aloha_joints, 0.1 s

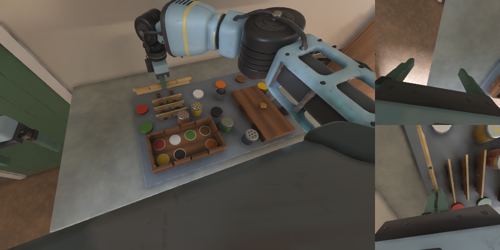R joints 125 6 -102 51 -80 83 -46, 650 -68 78, -1 0 -100, -100 1 1, 4. L joints -3 134 20 116 116 -56 39, 455 337 119, -1 0 -100, 0 -100 0, 110. Torso joints 336. Base. Head -19 58. Camera 202 -22 462, 50 -17 -85, -32 -95 0
[-0.058, 2.343, 0.348, 2.026, 2.029, -0.984, 0.686, 1.00, 2.182, 0.104, -1.787, 0.887, -1.393, 1.450, -0.798, 0.04, 0.336, 0.000, 0.000, 0.000, -0.330, 1.015]

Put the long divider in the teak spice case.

[-0.058, 2.343, 0.348, 2.026, 2.029, -0.984, 0.687, 1.00, 2.229, 0.210, -1.782, 1.148, -1.395, 1.448, -0.649, 0.00, 0.336, 0.000, 0.000, 0.000, -0.330, 1.014]
